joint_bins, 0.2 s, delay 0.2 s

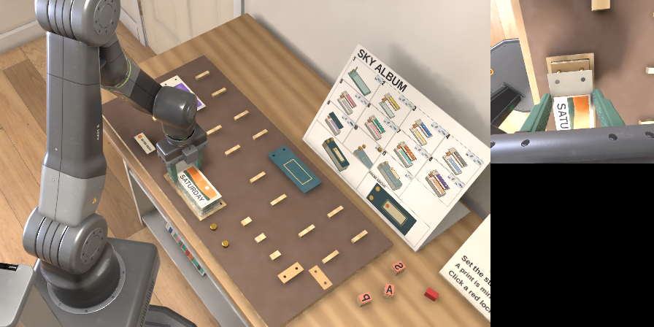R joints 15 34 116 0 30 121, 372 -149 76, 0 0 -100, 71 -71 0, 57. Torso joints 473. Base. Camera -429 -420 1208, 59 9 -80, 15 -99 0

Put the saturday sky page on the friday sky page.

128 130 128 128 126 128 119 128 128 128 128
